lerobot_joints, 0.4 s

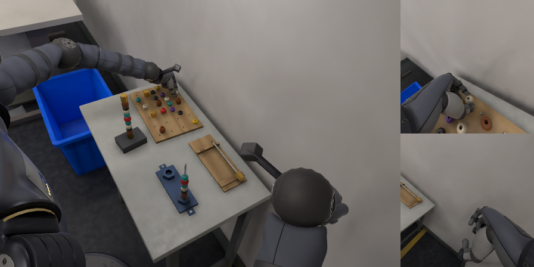R joints 130 82 -104 113 -94 79 -148, 478 -391 385, 0 0 -100, 100 0 0, 21, tips 16 22 106, 17 73 107, 6 44 74, -10 40 66, -22 39 59. L joints 76 36 -112 49 56 -32 102, 743 382 28, 28 -25 -93, -67 -74 0, 7, tips 15 -32 124, 15 -64 125, 6 -43 71, -10 -40 63, -21 -39 57. Torso joints 727. Base. Camera 143 -465 895, 45 50 -74, 78 -62 6
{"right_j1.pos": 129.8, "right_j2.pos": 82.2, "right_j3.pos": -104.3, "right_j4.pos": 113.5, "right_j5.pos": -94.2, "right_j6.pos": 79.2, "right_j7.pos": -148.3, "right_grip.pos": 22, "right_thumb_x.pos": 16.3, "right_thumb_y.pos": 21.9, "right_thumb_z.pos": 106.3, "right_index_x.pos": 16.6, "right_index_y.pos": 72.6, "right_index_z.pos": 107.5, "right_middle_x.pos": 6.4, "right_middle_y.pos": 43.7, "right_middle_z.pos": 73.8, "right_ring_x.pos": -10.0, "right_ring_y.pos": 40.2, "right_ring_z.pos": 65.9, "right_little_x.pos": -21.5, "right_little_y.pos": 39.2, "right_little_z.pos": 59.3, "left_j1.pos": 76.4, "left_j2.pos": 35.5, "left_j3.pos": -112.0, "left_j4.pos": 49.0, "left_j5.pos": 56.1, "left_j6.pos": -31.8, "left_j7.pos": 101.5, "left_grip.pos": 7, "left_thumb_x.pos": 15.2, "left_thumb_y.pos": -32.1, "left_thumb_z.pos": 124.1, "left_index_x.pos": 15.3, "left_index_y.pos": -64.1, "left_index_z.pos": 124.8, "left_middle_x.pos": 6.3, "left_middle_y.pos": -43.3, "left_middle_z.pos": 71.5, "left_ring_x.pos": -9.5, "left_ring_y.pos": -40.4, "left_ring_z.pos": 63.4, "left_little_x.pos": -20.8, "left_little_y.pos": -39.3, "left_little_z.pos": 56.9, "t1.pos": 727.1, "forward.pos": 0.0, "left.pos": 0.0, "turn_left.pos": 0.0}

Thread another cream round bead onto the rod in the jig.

{"right_j1.pos": 130.0, "right_j2.pos": 82.1, "right_j3.pos": -104.2, "right_j4.pos": 113.4, "right_j5.pos": -94.0, "right_j6.pos": 79.4, "right_j7.pos": -148.3, "right_grip.pos": 22, "right_thumb_x.pos": 16.5, "right_thumb_y.pos": 22.5, "right_thumb_z.pos": 106.0, "right_index_x.pos": 17.2, "right_index_y.pos": 72.7, "right_index_z.pos": 107.4, "right_middle_x.pos": 6.5, "right_middle_y.pos": 43.6, "right_middle_z.pos": 73.3, "right_ring_x.pos": -10.1, "right_ring_y.pos": 40.3, "right_ring_z.pos": 65.4, "right_little_x.pos": -20.8, "right_little_y.pos": 38.6, "right_little_z.pos": 59.5, "left_j1.pos": 83.4, "left_j2.pos": 41.4, "left_j3.pos": -114.1, "left_j4.pos": 65.9, "left_j5.pos": 50.5, "left_j6.pos": -38.0, "left_j7.pos": 107.8, "left_grip.pos": 0, "left_thumb_x.pos": 15.4, "left_thumb_y.pos": -39.6, "left_thumb_z.pos": 122.0, "left_index_x.pos": 16.2, "left_index_y.pos": -56.4, "left_index_z.pos": 122.8, "left_middle_x.pos": 6.3, "left_middle_y.pos": -43.4, "left_middle_z.pos": 67.1, "left_ring_x.pos": -9.5, "left_ring_y.pos": -40.4, "left_ring_z.pos": 59.8, "left_little_x.pos": -20.7, "left_little_y.pos": -39.7, "left_little_z.pos": 54.1, "t1.pos": 725.8, "forward.pos": 0.0, "left.pos": 0.0, "turn_left.pos": 0.0}
